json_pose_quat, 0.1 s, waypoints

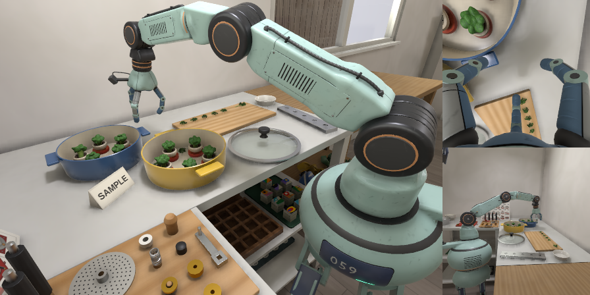R -18 -728 107, 3 -20 -98, -89 -46 6, 95, tips 0 -60 146, 47 27 147, -45 26 146. Base. Camera 481 -28 395, -71 -52 -48, -57 82 -4
{"arm": {"position": [-0.018, -0.728, 0.107], "rotation": [0.077, 0.851, -0.515, 0.067], "gripper": 0.095, "thumb": [0.000, -0.060, 0.146], "index": [0.047, 0.027, 0.147], "middle": [-0.045, 0.026, 0.146]}, "base": [0.000, 0.000, 0.000]}

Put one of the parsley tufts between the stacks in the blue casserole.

{"arm": {"position": [-0.114, -0.694, 0.097], "rotation": [0.025, 0.789, -0.613, 0.025], "gripper": 0.063, "thumb": [0.000, -0.046, 0.146], "index": [0.031, 0.017, 0.136], "middle": [-0.027, 0.016, 0.133]}}
